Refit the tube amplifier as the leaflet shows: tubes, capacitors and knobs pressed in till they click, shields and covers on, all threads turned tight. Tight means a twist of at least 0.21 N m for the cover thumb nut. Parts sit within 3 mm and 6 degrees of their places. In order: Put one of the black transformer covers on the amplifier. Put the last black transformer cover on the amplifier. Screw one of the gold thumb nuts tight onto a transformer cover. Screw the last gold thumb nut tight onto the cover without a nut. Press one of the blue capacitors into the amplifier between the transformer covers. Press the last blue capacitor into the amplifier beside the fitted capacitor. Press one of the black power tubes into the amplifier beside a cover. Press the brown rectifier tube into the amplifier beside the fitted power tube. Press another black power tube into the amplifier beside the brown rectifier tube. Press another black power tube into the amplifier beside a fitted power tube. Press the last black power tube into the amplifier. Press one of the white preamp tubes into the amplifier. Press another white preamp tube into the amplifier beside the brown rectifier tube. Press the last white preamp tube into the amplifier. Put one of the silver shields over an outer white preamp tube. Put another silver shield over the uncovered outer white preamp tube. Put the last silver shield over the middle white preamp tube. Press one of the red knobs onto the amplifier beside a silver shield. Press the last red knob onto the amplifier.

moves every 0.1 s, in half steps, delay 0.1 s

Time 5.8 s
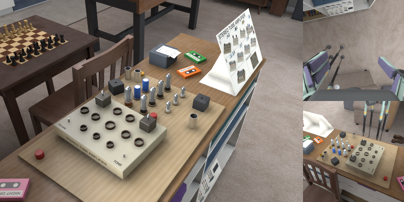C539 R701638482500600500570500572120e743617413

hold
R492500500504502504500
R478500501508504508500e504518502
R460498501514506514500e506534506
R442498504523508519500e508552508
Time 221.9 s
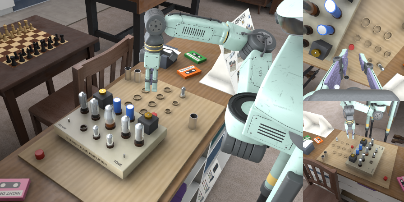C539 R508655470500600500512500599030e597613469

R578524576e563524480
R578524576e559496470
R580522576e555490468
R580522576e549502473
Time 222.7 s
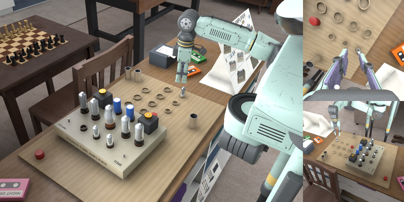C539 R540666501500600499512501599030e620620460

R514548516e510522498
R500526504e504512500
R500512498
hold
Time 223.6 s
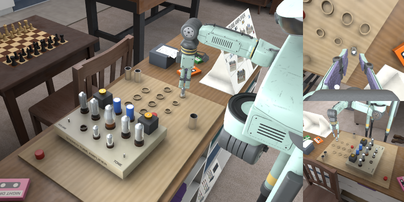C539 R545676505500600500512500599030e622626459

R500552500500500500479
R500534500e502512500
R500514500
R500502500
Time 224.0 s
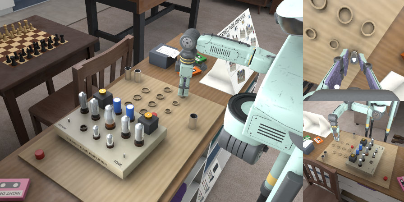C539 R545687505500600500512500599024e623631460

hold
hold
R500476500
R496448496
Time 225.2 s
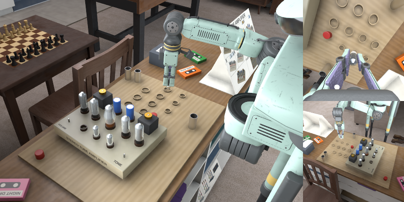C539 R524665490500600500512499599019e610617465

R408472435e425472520
R408470435e421474518
R408472435e416476515
R408472435e412474511
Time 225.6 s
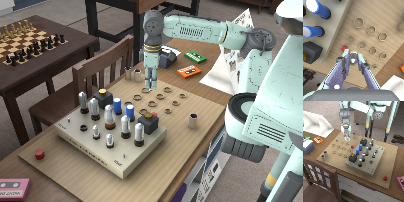C539 R506659477500600500512500599019e594611469

R408472433e410472505
R410472435e408474499
R408472433e404476495
R410472437e406478489
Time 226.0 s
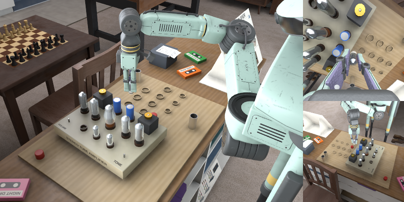C539 R489654465500600500512500599019e575605470

R408470435e401478483
R408472435e397496483
R408476435e396514485
R410488435e397512477
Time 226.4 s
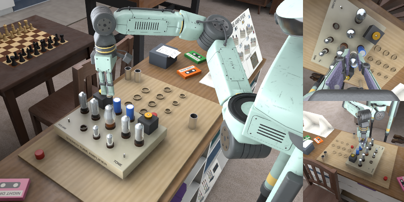C539 R470648451501600500512500599019e555601467

R416518440e411510475
R428550448e429518480
R451580465e454534495
R478594485e482542509
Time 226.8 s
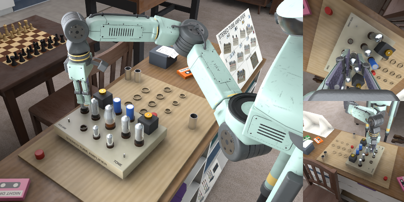C539 R451650437501600500512500599019e535605462

R494586498e498540514
R500562500e502528512
R500532502
hold
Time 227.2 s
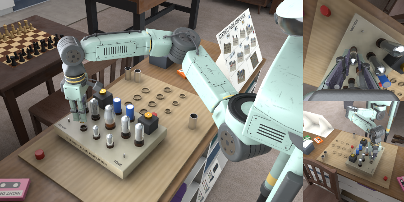C539 R448666435500600500512500599019e533612464

hold
R502500500
hold
hold
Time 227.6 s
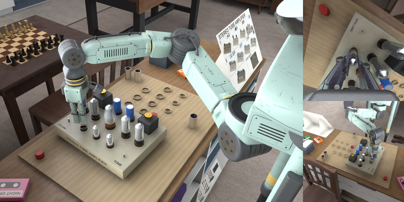C539 R448667435500600500512500599019e533612464

R500506502
R500514502
R500520500
R500522500
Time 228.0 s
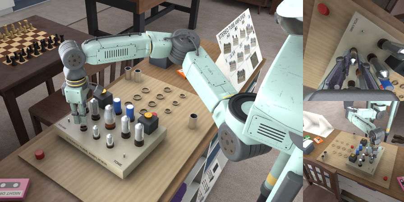C539 R448669435500600500512500599019e533613464

R500522500
R500522500
R500520500
R500520500
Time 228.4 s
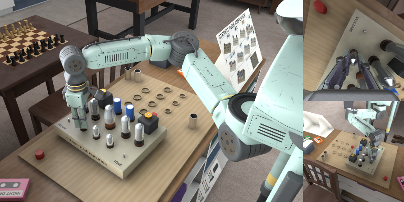C539 R448673435500600500512500599019e533616465

R500518500
hold
R500506500
R500496500e502492498
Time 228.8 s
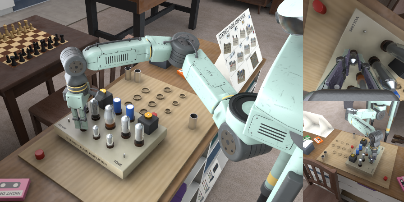C539 R448674435499600500512500599019e533616465

R500494498
hold
R500494498
hold
R500494498500500500511
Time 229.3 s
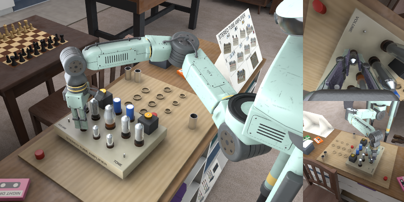C539 R448674435500600500512500599019e533616465

R500496500
R500498500
hold
hold
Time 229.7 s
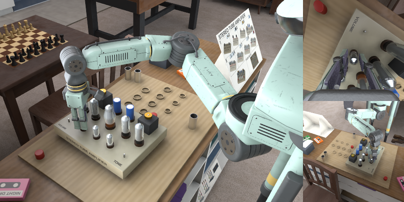C539 R448673435500600500512500599029e533615465

hold
R500476500
R502450500
R506422502e508460490
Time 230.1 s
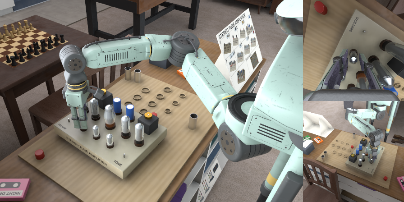C539 R448670435500600500512500599030e533615465

R514408504e514450488
R536408507
R564422512500500500503
R589454517
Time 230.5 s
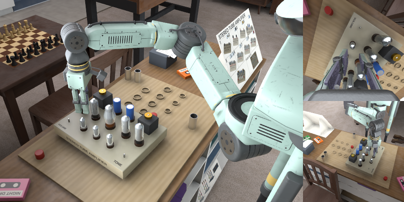C539 R453653436500600500512500599030e536606463

R601484521500500498504
R607506521e603500525
R611514523e613506523
R611514523e609512517
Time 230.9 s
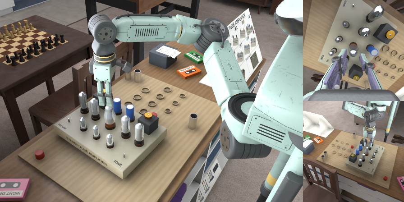C539 R473649440499600500512500599034e555604468

R611516523498500498503e610520513
R611516521e612522505
R611516521e612526499
R611516521500500498500e614528491
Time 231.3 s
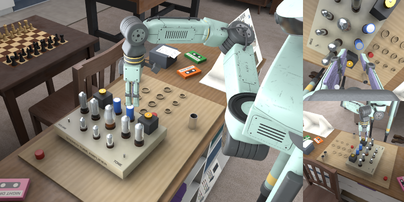C539 R492652444499600500512500599037e578607471

R611516523500500498506
R609516523e613532475
R609516521e621508454
R611516521e620506442
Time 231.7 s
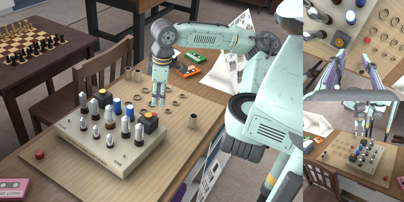C539 R517655449499600500512500599043e601614468

R611516521e620506430
R607524521e612514425
R601536521e598526427
R581558516e576546444
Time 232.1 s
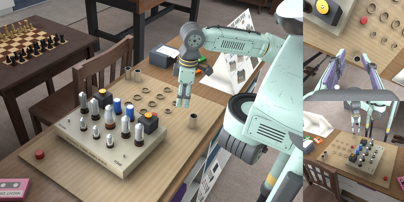C539 R539659454499600500512500599043e626615454

R556574510e553556462
R528570505e527542481
R510552502
R502528500
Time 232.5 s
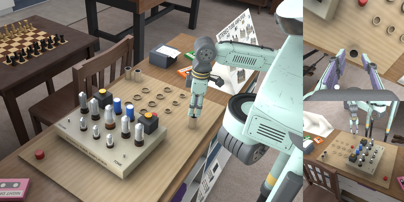C539 R549672456500600500512500599043e638625445

R500510500
hold
hold
R502522500
R502546498
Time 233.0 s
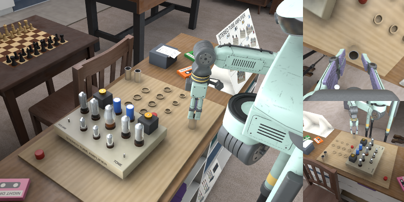C539 R550675456500600500512500599043e638627445

R502556498
R500548500500500500477
R500530500
R500514500
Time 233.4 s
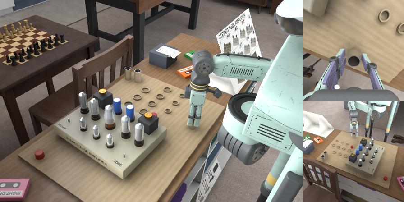C539 R550684456500600500512500599042e639632445

hold
hold
hold
hold
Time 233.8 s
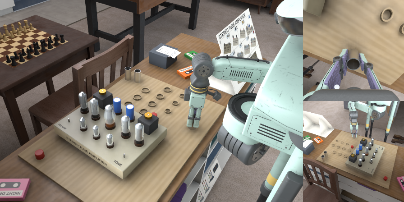C539 R550686456500600500512500599029e639633445

R500474498
R498446498e496466500
R486418492e484448510
R470406485e469440523
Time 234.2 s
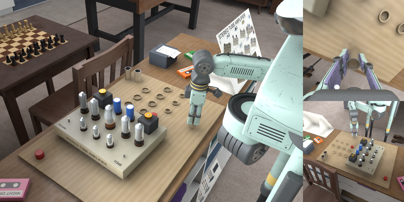C539 R550681455500600500512500599029e639630445

R445412474e445434540
R427426462e427430548
R411440455e412430553
R402450449e399432551
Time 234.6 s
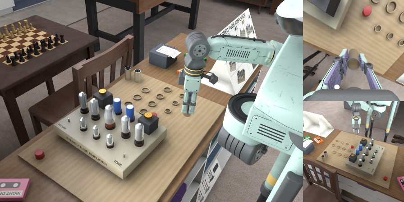C539 R540664450501600500512500599029e629617452

R402458449e395438543
R402460449e391444535
R402460449e381472542
R400460449e375482538
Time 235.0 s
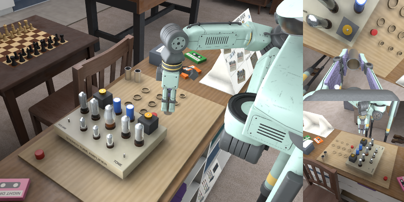C539 R520654440501600500512500599029e607603461

R400460449e369494534
R400460449e369488520
R400460449e366498514
R402464449e374490498
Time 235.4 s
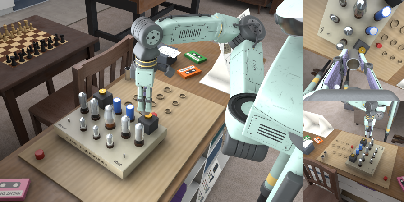C539 R500646429501600500512500599029e580600467

R402480449e382490488
R404502451e384508487
R423542460e408532499
R451576475
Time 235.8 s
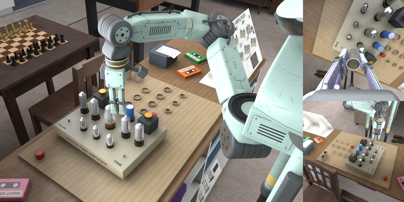C539 R480641419501600500512500599029e555599466

R478578489
R494560496
R500532500
R502512502
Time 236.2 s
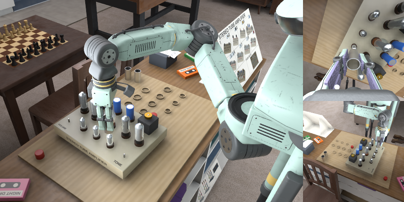C539 R474654415501600500512500599029e546607467

hold
hold
R500508502
R498518504
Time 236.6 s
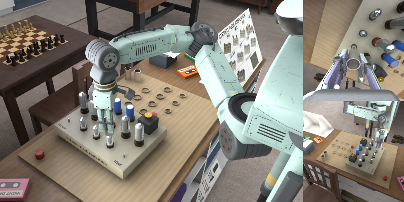C539 R474656415500600500512500599029e546608467

R498532504
R500542502e502514506
R500548500e502516506
R500548500e500518506
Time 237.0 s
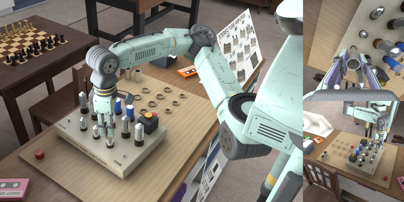C539 R473661416500600500512500599029e546610468

R500538500
R500524500
R502512500
hold
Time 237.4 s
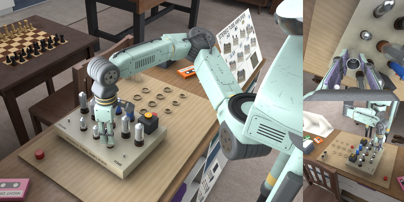C539 R473670416500600500512500599029e546613469

hold
hold
R500504500
R498508500
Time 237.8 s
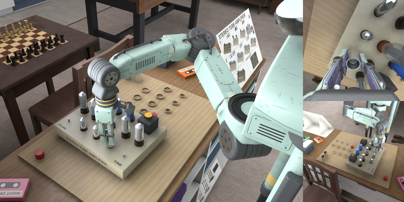C539 R474671416500600500512500599029e546614470

R500510500
R500506498500500500511
hold
hold
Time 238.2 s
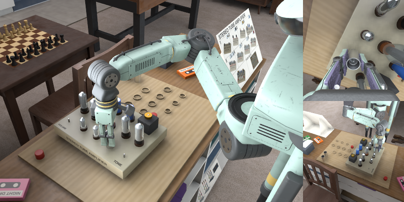C539 R474672416500600500512500599029e546614470

hold
hold
hold
R500476502
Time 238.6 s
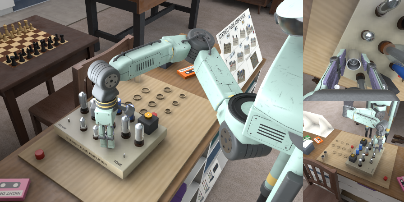C539 R474673416500600500512500599040e546614470

R500448502
R500416502e508460490
R502400508e512450486
R505400530
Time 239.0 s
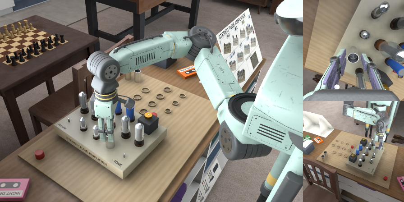C539 R474663416500600500512500599040e547610469

R510414556
R515446584500500500500
R517478606e555512516
R519504611e555522518
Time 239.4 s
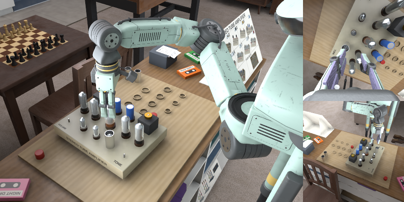C539 R475646426500600500512500599040e553605468

R519516615e551526516
R519520613e546528515
R517520614e540524511
R519520613e536516507
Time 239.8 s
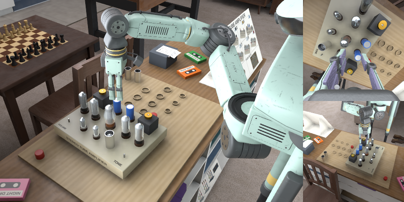C539 R479648449500600499512501599040e563610472

R519520613e538498501
R519520611e532494499
R519518613e522504501
R519520611e512514504
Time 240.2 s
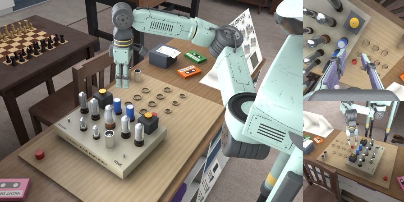C539 R483652472500600499512501599040e571612473

R517520612e504516504
R517520614e498516504
R519520613e492514504
R519518611
